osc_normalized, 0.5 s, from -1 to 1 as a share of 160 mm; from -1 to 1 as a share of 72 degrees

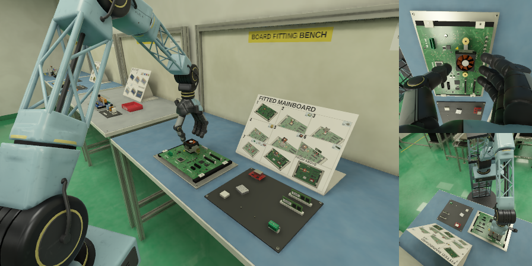R 757 -32 107, -1 0 -100, 83 -56 0, 60, tips 0 -43 176, 30 40 178, 0 40 178, -30 40 178. Base. Camera -105 -378 527, 86 30 -41, 31 -95 -5

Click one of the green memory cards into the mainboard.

[-0.211, -0.448, 0.041, -0.034, -0.204, 0.007, 0.63, 0.000, 0.108, 0.001, 0.000, -0.110, 0.000, 0.000, -0.111, 0.000, 0.000, -0.110, 0.000, 0.000, 0.000, 0.000]
